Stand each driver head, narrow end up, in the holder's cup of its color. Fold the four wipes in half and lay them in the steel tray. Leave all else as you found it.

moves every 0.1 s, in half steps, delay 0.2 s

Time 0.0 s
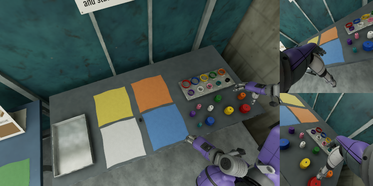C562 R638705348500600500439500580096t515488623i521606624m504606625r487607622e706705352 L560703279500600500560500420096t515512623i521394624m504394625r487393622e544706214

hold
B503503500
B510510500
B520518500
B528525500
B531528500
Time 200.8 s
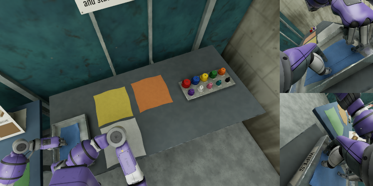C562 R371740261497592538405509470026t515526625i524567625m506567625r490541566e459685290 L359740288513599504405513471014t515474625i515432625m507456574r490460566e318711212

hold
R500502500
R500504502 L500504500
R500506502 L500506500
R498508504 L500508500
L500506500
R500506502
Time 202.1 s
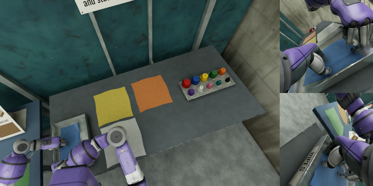C562 R371741262496592538405508470025t515526625i523566625m506567625r490541566e459686291 L359741288513599504405513471014t515474624i515432625m507456574r490460566e318712212

hold
R496504500
R492504499i501503501
R490502499
R492502499i501504501
R492504497 Lt500501500
R492504497i501504500
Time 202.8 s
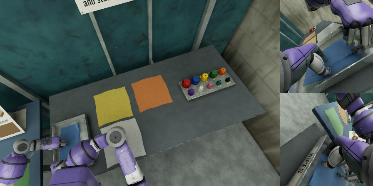C562 R370741261496592538405509470026t515526625i524566626m506567625r490541566e457686290 L359741288513599504405513471014t515474624i515432625m507456574r490460566e318712212

R490504497
R490504499
R492502499
R492502499i500504501
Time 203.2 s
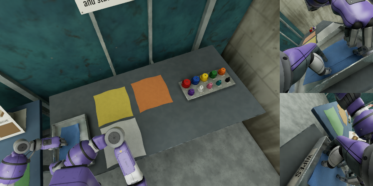C562 R368741261496592538405509470026t515526625i524567625m506567625r490541566e455687289 L359741288513599504405513471014t515474624i515432625m507456574r490460566e318712212

R492502499
R490504497
R488504497i500502500m500503501 L498502500500500498500
Ri500501500m500505502
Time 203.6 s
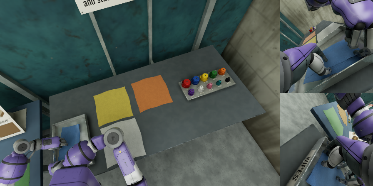C562 R367741261496592538405508470025t515526625i524569626m506564624r490541566e454687289 L359741288512599504405513471015t515474624i515432625m507456574r490460566e318712212

R492504499m500508502
Ri500499500m500509502
Rm500510502
Ri500499500
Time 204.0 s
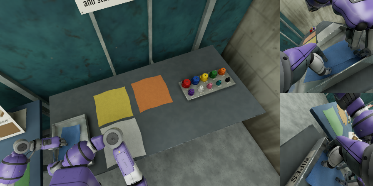C562 R365741261496592538405508470025t515526625i524570626m506563624r490541566e454687289 L359741288513599504405514471015t515474624i515432625m507456574r490460566e318712211

R496502498i500499500m500510502 L500498500
R496498498i500499500m500511502 L500494500
R498492498i500498500 L500486502
R500484498500502498500 L498478502t500499500
R504480502i500499500 L501474510500500502500
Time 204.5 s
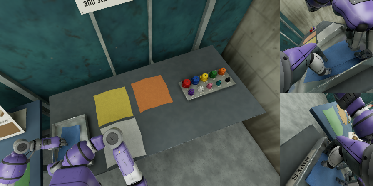C562 R365740261496592538405508470027t515526625i524568626m506568626r490541566e454687289 L359741288513599504405514471015t515474624i515432625m507456574r490460566e318711212

R508478505496502498500m501500500 L505474522500500504500
R513478509490500497500m500495499 L508476532498500506500
R515478513484500497500m500493499 L509478538498500506500
R517478515482500497500 L507482538498500506500
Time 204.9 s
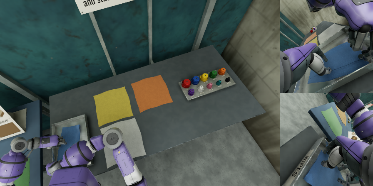C562 R366736261497593536405509471029t515526625i524567626m506574627r490541566e455686289 L360735291512599504405512471014t515473624i515432625m507456574r490460566e319709217

R517480515480502499500 L509482538498500506500
R517480515480502499500 L509480538498500506500
R519480515480502497500 L509482538498500506500
R519480517480500497500 L507482538498500506500
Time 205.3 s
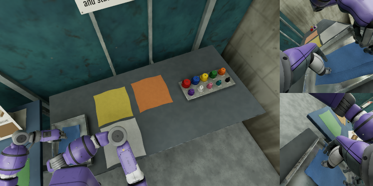C562 R370732263499597524405506471026t515526625i524567626m506568626r490541566e461688292 L361731298507600502405508471014t515473624i515432625m507456574r490460566e323706226

R517480515480500497500 L506482536498500506500
R517482515482500499500 L508482534498500506500e525474536
R515484511484502499500 L508486530498500506500
R513488509486502499500 L506488524
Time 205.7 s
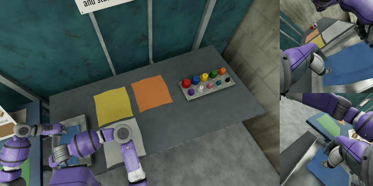C562 R374728266500600509405503470026t515526625i524567626m506567626r490541566e466692295 L362728306503600500404503471014t515473624i515432625m507456574r490460566e328703234

R507492508490500499500 L503492516500500502500
R504494506 L501494510500500502500
hold
hold
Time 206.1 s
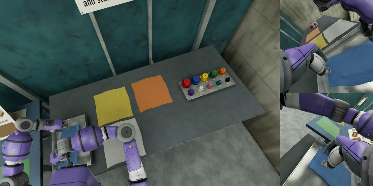C562 R376726268501600501404501470026t515526625i524567626m506567626r490541566e468694296 L363725310501600500404501471014t515473624i515432625m507456574r490460566e331700238

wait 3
Lt500501500i500498500m500500501
Lt500509502i500489502m499499512
Lt500523502i504476502m498487534
Lt500533500i508468499m497463547
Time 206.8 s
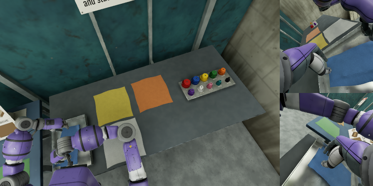C562 R376725268501600501404501470026t515526625i524567626m506567626r490541566e468693296 L363725311500600500404500471015t515474624i515431626m507456575r490460566e331700238

Lt500530497i507474497m500446538
Li506484497m502456520
Lm502472503
Lt500503499m501485499
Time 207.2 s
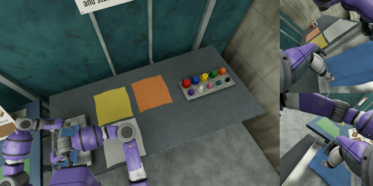C562 R376725268501600501404501470026t515526625i524567626m506567626r490541566e468693296 L363725311500600500404500471085t515507625i522398625m504415625r490460566e331700238

Lm500491499
hold
hold
R510500501i500501500 L510500501t500496501i500501500m500501500
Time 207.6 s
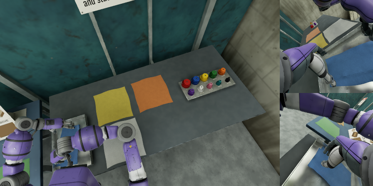C562 R376725268501600501404501470026t515526625i524567626m506567626r490541566e468693296 L363725311500600500404500471096t515512623i524396625m506394625r490460566e331700238

R524500502t500494500i500507500m500506500 L524500502500500498500t500489502i500507501m500507500
R540500503t500491500i500510500m500509500e537498508 L540500503502500496500t500484501i500511500m500512500
R550500505498500500500e551498509 L550500505502500496500t500486500m500512500
R567500506m500505500 L563500506502500494500t500490500i500504498m500512500
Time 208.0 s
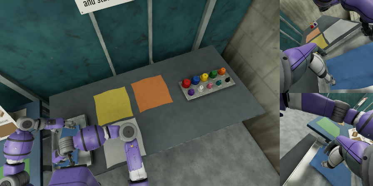C562 R381725268501600501404501471035t515522625i524572626m506572626r490541566e472694297 L368725311501600500404501471086t515502625i524404627m506400625r490460566e332701239

R577498507 L573498507501500492500t500490500i500506499m500512500
R583500508 L581500507503500492500t500492500i500511500m500512500e511500515
R583500508 L583500506503500492500i500512500m500512500e513494515
R583500508 L581500507503500492500t500496500i500510500m500505500
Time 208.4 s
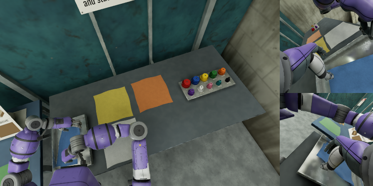C562 R396725269500600500404500471044t515517625i524577626m506577626r490541566e487695299 L382725312506600502405506471060t515489625i524413625m506415625r490460566e334701242

R583498508 L581500507501500492500t500497500i500505500m500505500
R585500506498500500500 L581500507501500492500t500497500i500503500
R583500506e585510480 L581500507503500492500t500499500
R581502507 L579502509t501490499i500506500m500506499r500500498
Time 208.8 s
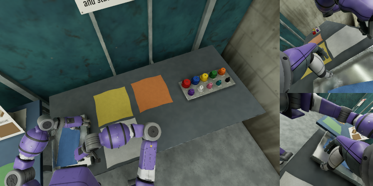C562 R413725271500600500404500471044t515517625i524577626m506577626r490541566e504699297 L400725314511599503405512471048t515485624i524422625m506423625r490460566e338701246

R581504509 L579506507502500496500t500498500i500501500m500501500r500499500e530494528
R583508508 L583508508i500499500m500499500r500500501e532492526
R583512508 L581510507i500497500r500500501e536494530
R581514507 L579512507t500502500e538498529
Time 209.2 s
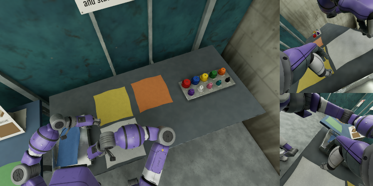C562 R430726272499600500404499471044t515517625i524577626m506577626r490541566e522702291 L416726316514599504405515471041t515481624i524425625m506425625r490460566e344701252

R581514507 L581512507e542494529
R583514506 L583514508e546498531
R581514509 L581514509e548496529
R579520507 L579520509e548502527
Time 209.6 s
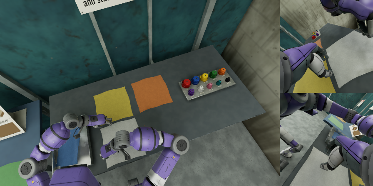C562 R447729274499600500404499471044t515517625i524577626m506577626r490541566e538707280 L433728317514599504405515471045t515483624i524423625m506423625r490460566e353700259

R569528505 L571522507e544504523
R548540505 L552538502e531514518
R526546504 L530544504e517520511
R510540501 L512540501e504514504
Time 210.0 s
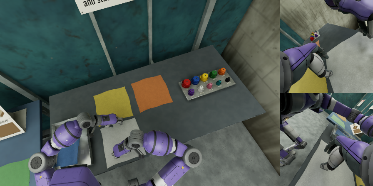C562 R461735275500600500404499471044t515517625i524577626m506577626r490541566e550710267 L448734318514599504405515471045t515483624i524423625m506423625r490460566e362701264

R502532500 L502532500e496516500
R500516500 L500514500e498506500
L500506500
R500500500
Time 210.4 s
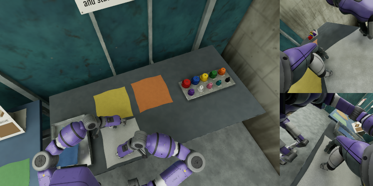C562 R462741275500600499404500470044t515517625i524577626m506577626r490541566e552712264 L449741318514599504405515471045t515483624i524423625m506423625r490460566e362704265

hold
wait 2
R500502500 L500502500
R500508500 L500508500
R500512500 L500512500
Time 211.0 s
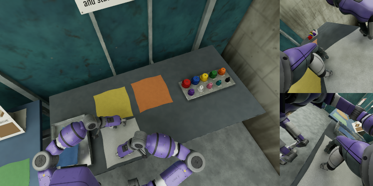C562 R462741275500600500404500471044t515517625i524577626m506577626r490541566e552712264 L449740318514599504405515471045t515483624i524423625m506423625r490460566e362703265

R500512500 L500514500
R500510500 L500512500
R500510500 L500512500
R500508500t501500500 L502510502
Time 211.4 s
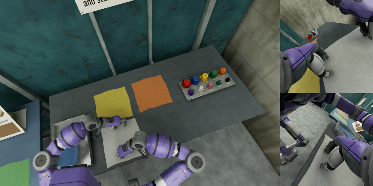C562 R462743275500600500404500471044t514517625i524577625m506577625r490541566e553712263 L449742318514599505406515471045t515483624i524423625m506423625r490460566e362704265

L502508502t500501501
R500506500 L500508502500500498500
Lt500501501
L500508500
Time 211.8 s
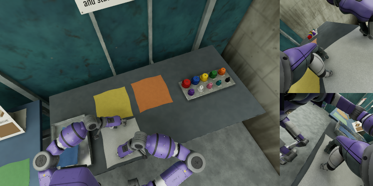C562 R462743275500600500404500471045t514517624i524576625m506577625r490541566e553712264 L449742318514599505405515471045t515483624i524423625m506423625r490460566e362704265

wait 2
Rt502500500
hold
Rt501505500i500495500m500495500 Lt500495500i500505500m500505500
hold
L500508502t500494500i500505500m500505500
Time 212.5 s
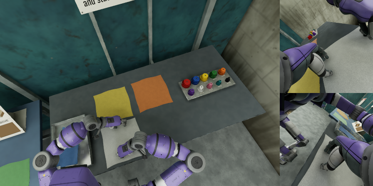C562 R462743275500600500404500471045t515516624i524576625m506576625r490541566e553712264 L449742318514599505406515471045t515483625i524423625m506423625r490460566e362704265

Rt500506500i500494500m500495500 Li500505500m500505500
Rt500501500m500495500 L502506502t500494500i500505500m500505500
Ri500494500m500495500 Lt500498499i500505500m500505500
Ri500498500m500494500 Li500505500m500505500
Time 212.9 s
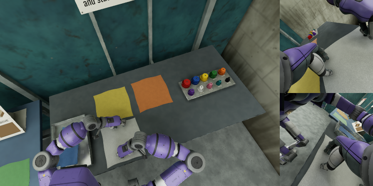C562 R462743275500600500404500471040t515518625i524574626m506573626r490541566e553712264 L449742318514599505406515471036t515481625i524430625m506430625r490460566e362704265

R504506502i500499499m500494499 Li500505500m500505500
Rm500494499 Li500505500m500505500
Rt501510498i500493498m500495498 Lt500499500i500505500m500505500
Rt502518496i499490498m500493497r500500497 Li500505500m500505500
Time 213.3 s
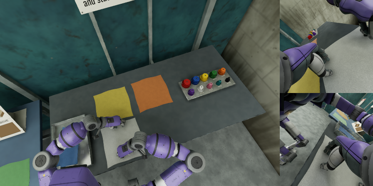C562 R462743275499600500404499471038t515518625i524572626m506570626r490541566e553712263 L449742318514599505406515471031t515482624i524436626m506436625r490460566e362705265

R500506500t502524494i499487497m499491496 Li500506500m500505500
Rt502522495i499490498m499492497r500500497 Li500506500m500505500
R500504500i499491499m500493499r500500497 Li500506500m500505500
Rt500506498i499494499m500495499r500500497 Li500506500m500505500
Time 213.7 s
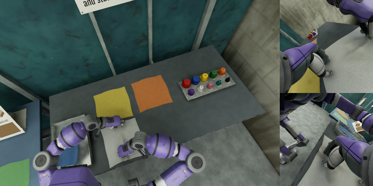C562 R462743275500600500404500471010t516536621i523562623m506561622r490541563e553712264 L449742318515599505406515471025t515482624i524442626m506442625r490460566e362705265

R502504502t500505499i499493499m500494500 Li500506500m500505500
Rt500507498i499492498m500494499r500501497 Li500506499m500505500
R502506502t501507498m500494499 Li500505498m500505500
Rt501509497i499491498m500493498r500501497 Lt500494500i499503499m500501499
